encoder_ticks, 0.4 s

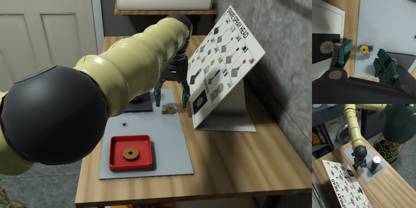R joints 113 7 73 80 -65 -81 -13, 765 182 56, 0 1 -100, -99 15 0, 70. Torso joints 424. Camera 644 -502 540, 8 80 -59, 100 -9 2
3332,2126,2881,2959,1310,1129,1896,70,424

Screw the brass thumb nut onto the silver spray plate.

3320,2126,2867,2968,1299,1151,1901,36,424
